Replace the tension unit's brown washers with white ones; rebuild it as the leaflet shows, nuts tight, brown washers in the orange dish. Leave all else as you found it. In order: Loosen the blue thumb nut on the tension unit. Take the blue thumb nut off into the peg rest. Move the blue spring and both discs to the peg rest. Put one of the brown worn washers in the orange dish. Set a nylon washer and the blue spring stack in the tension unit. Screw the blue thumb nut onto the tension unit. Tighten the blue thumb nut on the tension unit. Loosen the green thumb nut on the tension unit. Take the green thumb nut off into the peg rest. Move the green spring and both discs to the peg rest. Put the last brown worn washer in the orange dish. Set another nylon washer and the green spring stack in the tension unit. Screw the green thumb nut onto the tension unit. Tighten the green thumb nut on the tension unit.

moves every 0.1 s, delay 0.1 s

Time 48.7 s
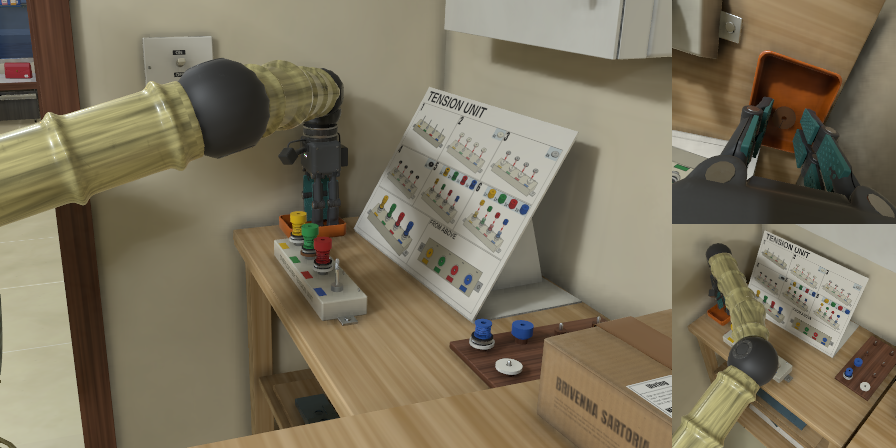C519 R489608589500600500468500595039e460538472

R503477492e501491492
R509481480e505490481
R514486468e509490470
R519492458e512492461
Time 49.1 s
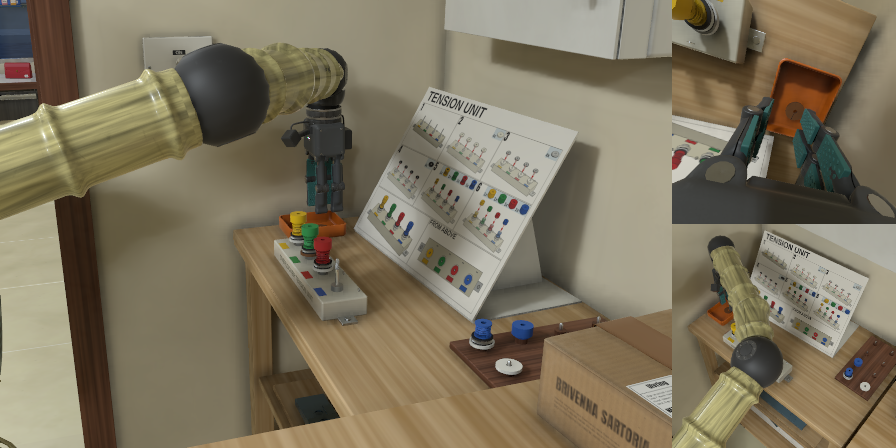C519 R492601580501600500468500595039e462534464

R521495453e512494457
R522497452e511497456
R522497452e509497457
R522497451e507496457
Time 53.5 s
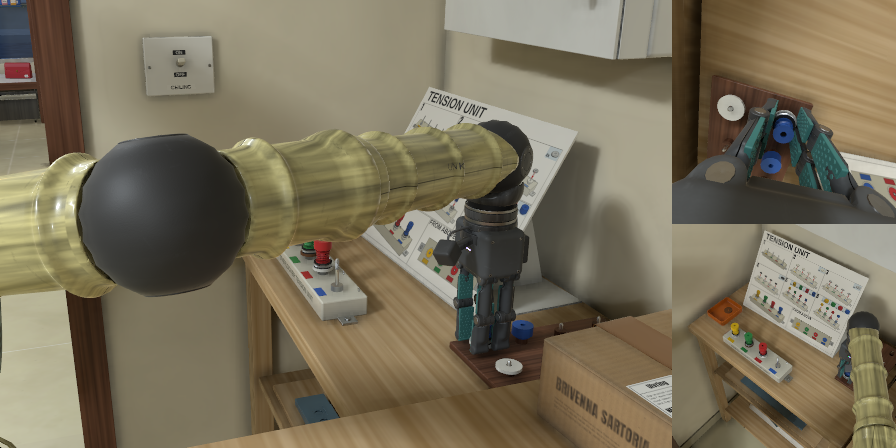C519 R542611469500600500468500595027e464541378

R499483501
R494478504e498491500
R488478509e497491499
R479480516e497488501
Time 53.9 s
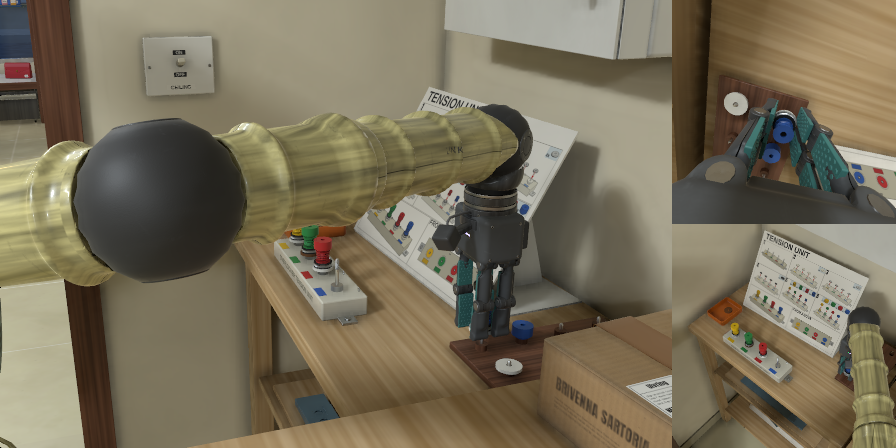C519 R540604470500600500468500595027e463537378

R469482524e497486503
R463484528e497486504
R461487529e497485506
R461489530e498487508
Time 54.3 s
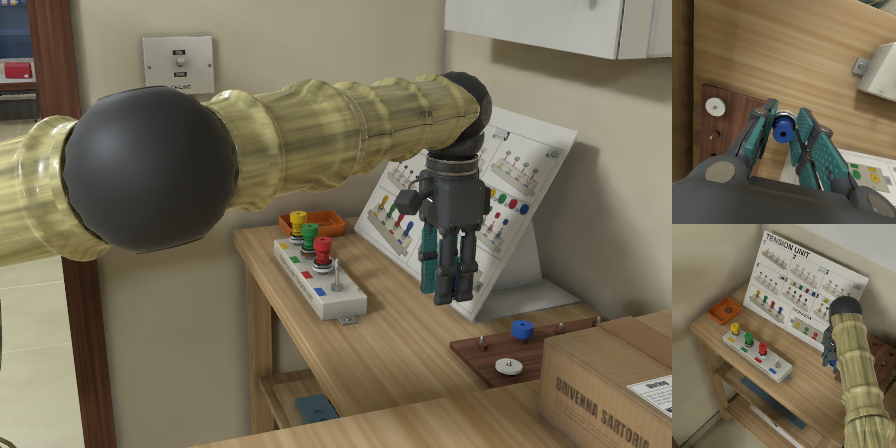C519 R527597480500600500468500595027e462531380

R461488531e499488510
R460488531e499488511
R461488530e499487512
R464491527e500489512
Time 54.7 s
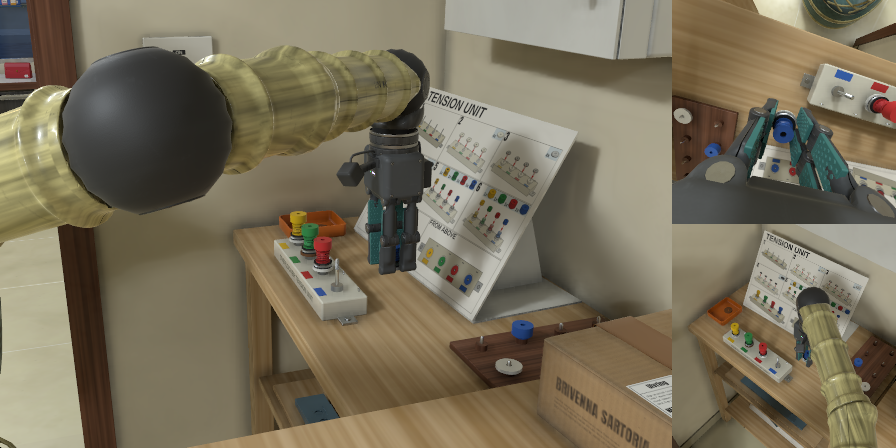C519 R508591495501600500468501595027e461525385

R468495524e501492512
R475501519
R482506514
R491510508
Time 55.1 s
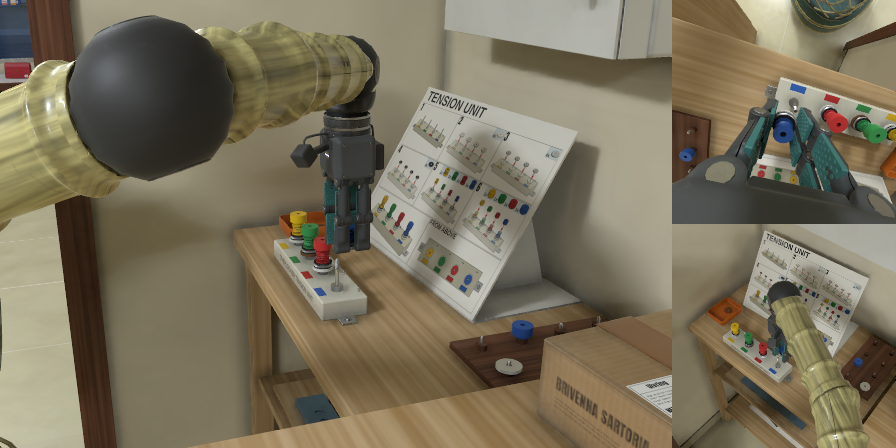C519 R497591503500600499468501595027e461522389

R497511503
R500507500
hold
hold
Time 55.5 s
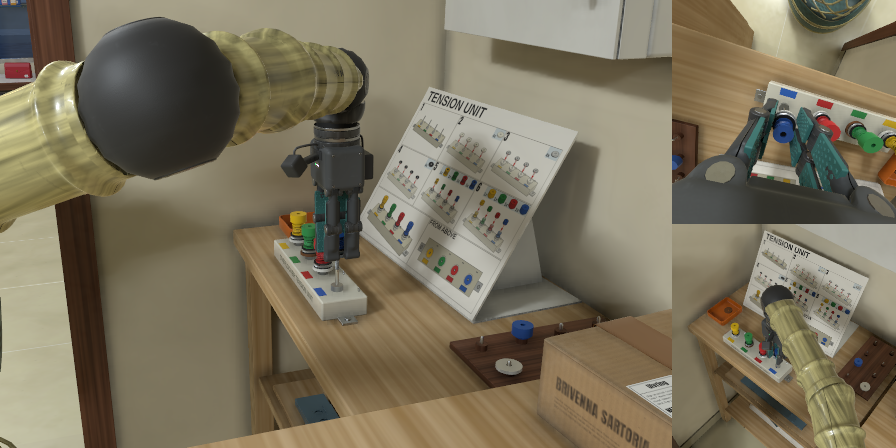C519 R496594504500600500468500595027e462523390

R499500500
R499502500
R499503500e502507498
R500504500e502507498
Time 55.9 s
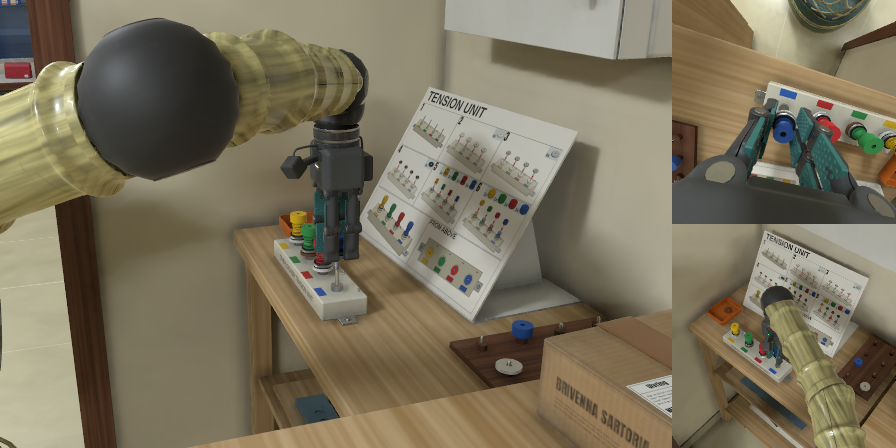C519 R495595504500600500468500595027e462524390

R500504499e501503500
R499503500e500500499
R499503501
R500504500
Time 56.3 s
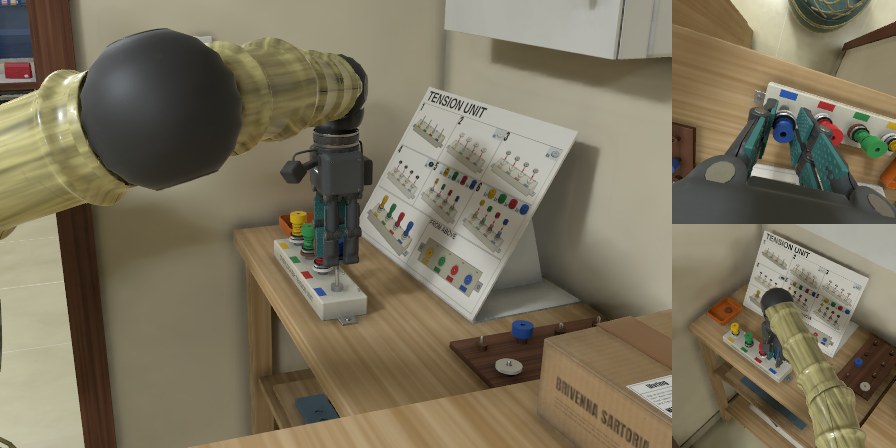C519 R495597504500600500468500595027e462525390

R500500500
hold
hold
hold
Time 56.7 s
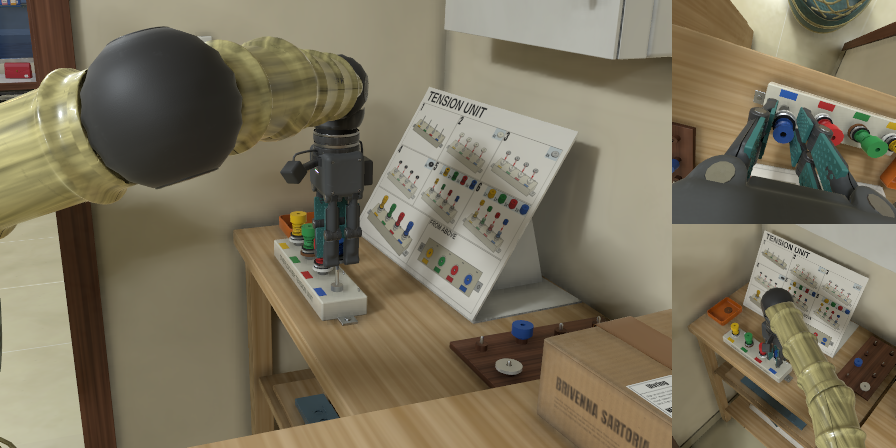C519 R495596504500600500468500595027e462524390

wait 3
R500500501
R500501502
R499501501
R498501500
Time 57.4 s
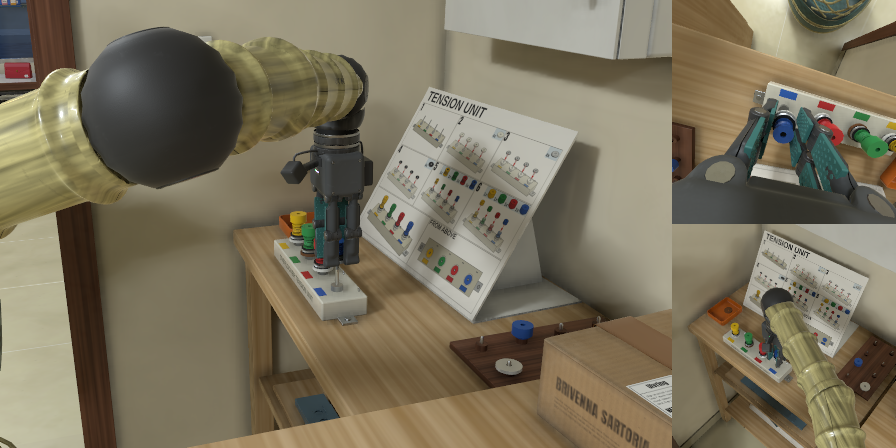C519 R495597504500600500468500595027e462524390

hold
R499500499
R499500498
R500500498
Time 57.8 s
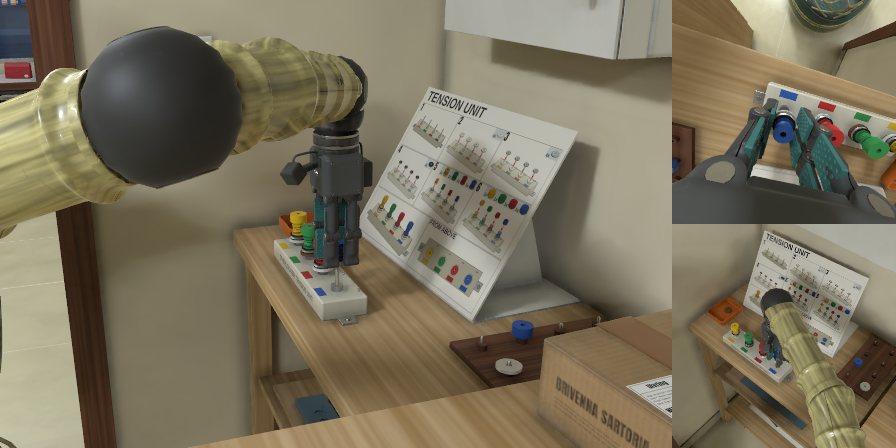C519 R495597504500600500468500595027e462524389

R501500499
R501500501
hold
R499500502
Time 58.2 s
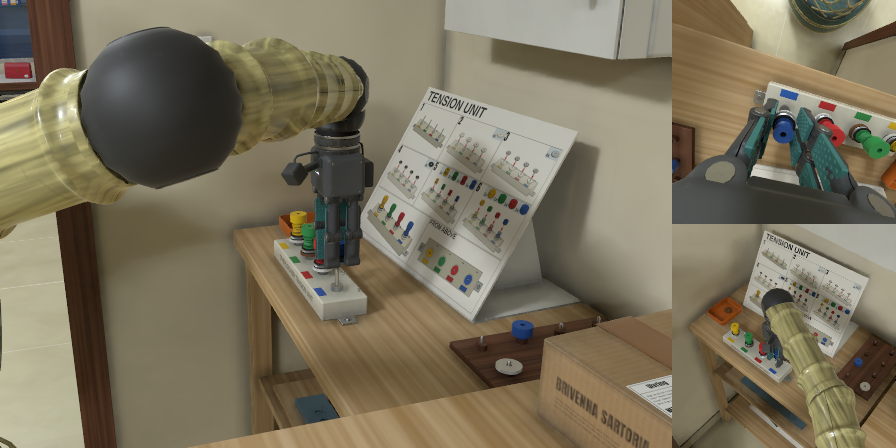C519 R496597504500600500468500595027e462524390

hold
R499500501
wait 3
R500502500
R500505500
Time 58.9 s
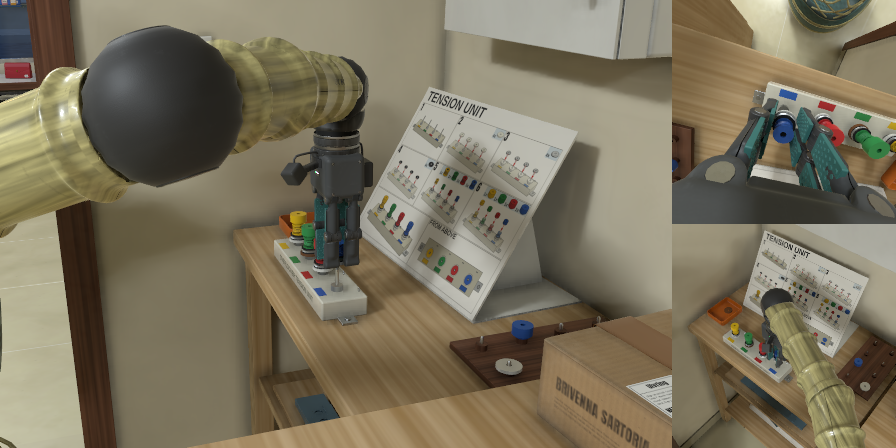C519 R495597504500600500468500595027e463524390

R500506500
R500505500
R500504500
R499504500e502506498
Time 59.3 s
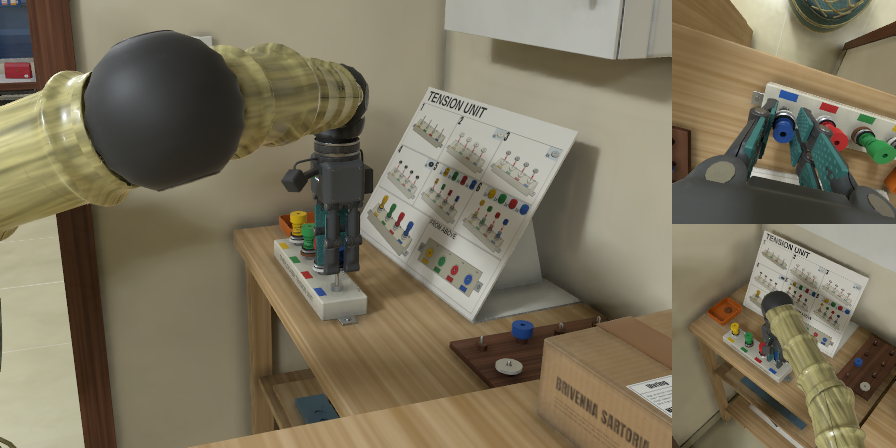C519 R495600504500600500468500595027e463525390

R499505500e502506498
R500505500501500500500
R500505500
R500505500
